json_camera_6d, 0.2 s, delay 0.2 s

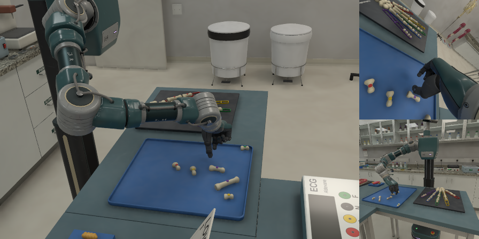R 102 94 1157, 5 88 48, 38 -46 80, 16, tips 15 25 124, 15 69 126, 7 44 74, -10 40 66, -21 39 59. Base. Camera 687, -6 -88 -47
{"arm": {"position": [0.102, 0.094, 1.157], "rotation": [-0.923, -0.140, 0.359, 0.381, -0.461, 0.801], "gripper": 0.016, "thumb": [0.015, 0.025, 0.124], "index": [0.015, 0.069, 0.126], "middle": [0.007, 0.044, 0.074], "ring": [-0.010, 0.040, 0.066], "little": [-0.021, 0.039, 0.059]}, "base": [0.000, 0.000, 0.000]}

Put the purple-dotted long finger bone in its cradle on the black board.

{"arm": {"position": [0.115, 0.127, 1.126], "rotation": [-0.890, -0.168, 0.423, 0.451, -0.446, 0.773], "gripper": 0.016, "thumb": [0.015, 0.025, 0.124], "index": [0.015, 0.068, 0.125], "middle": [0.006, 0.043, 0.074], "ring": [-0.010, 0.040, 0.066], "little": [-0.021, 0.039, 0.059]}, "base": [0.000, 0.000, 0.000]}
